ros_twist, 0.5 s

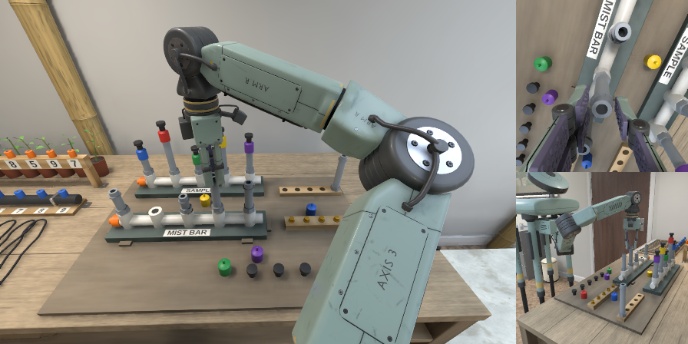R 643 106 201, 0 0 -100, 94 35 0, 29. Base. Head 0 35. Camera 244 0 488, 82 0 -58, 0 -100 0

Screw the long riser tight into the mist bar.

twist: {linear: {x: -0.001, y: 0.000, z: 0.003}, angular: {x: 0.00, y: 0.00, z: 1.52}}
gripper: {position: 0.029}
cmd_vel: {linear: {x: 0.000, y: 0.000}, angular: {z: 0.000}}
head: {pan: 0.00, tilt: 0.00}
